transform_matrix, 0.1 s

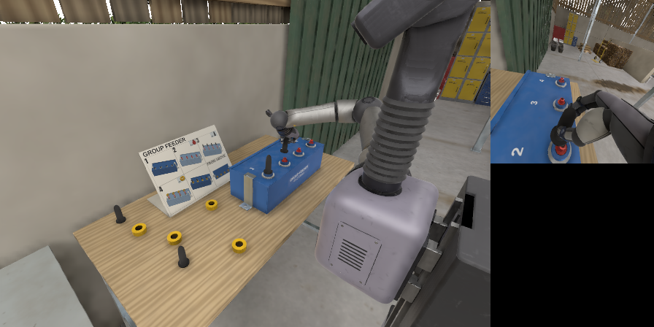R 507 -438 263, 45 -24 -86, -47 -88 -1, 19, tips 12 22 104, 20 54 105, 5 55 105, -8 34 53. Base. Camera -1 413 713, 57 -65 -50, -75 -66 0
matrix: 0.755 -0.472 0.455 0.507 -0.408 -0.882 -0.238 -0.438 0.513 -0.006 -0.858 0.263; gripper: 0.019; thumb: 0.012 0.022 0.104; index: 0.020 0.054 0.105; middle: 0.005 0.055 0.105; ring: -0.008 0.034 0.053
base: 0.000 0.000 0.000

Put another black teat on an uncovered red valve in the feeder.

matrix: 0.756 -0.472 0.453 0.508 -0.408 -0.881 -0.238 -0.438 0.512 -0.005 -0.859 0.262; gripper: 0.015; thumb: 0.013 0.025 0.104; index: 0.019 0.052 0.105; middle: 0.005 0.054 0.104; ring: -0.008 0.034 0.054
base: 0.000 0.000 0.001
